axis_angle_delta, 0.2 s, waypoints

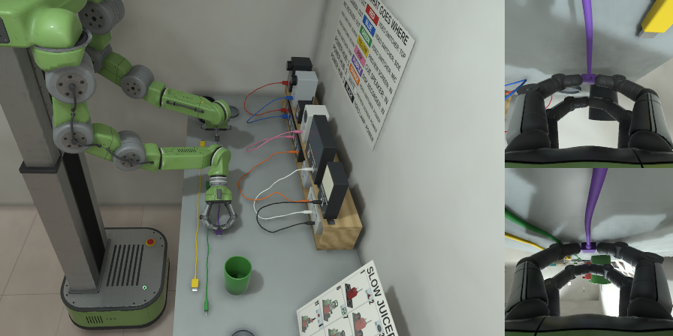R 465 -280 17, 2 -80 -60, 100 3 0, 20, tips 19 -18 130, 18 18 131, -18 6 133, -18 -6 132. L 460 271 44, 0 67 -74, -100 0 0, 14, tips 19 15 130, 18 -16 130, -18 -6 130, -18 6 130. Base. Camera 419 -1101 1070, 12 73 -68, 99 -8 9

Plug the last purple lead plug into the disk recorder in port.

right position: 0.0 0.0 0.0; rotation: 0.63 -0.43 -0.65 0.1; gripper: 0.0; thumb: 0.0 1.5 -0.7; index: 0.0 -2.0 -1.1; middle: 0.0 -2.0 -1.6; ring: 0.0 2.0 -1.6
left position: 0.0 0.0 0.0; gripper: 0.0; thumb: 0.0 -0.8 -0.4; index: 0.1 1.4 -0.7; middle: 0.0 1.1 -0.7; ring: 0.0 -1.1 -0.7
base: 0.0 0.0 0.0
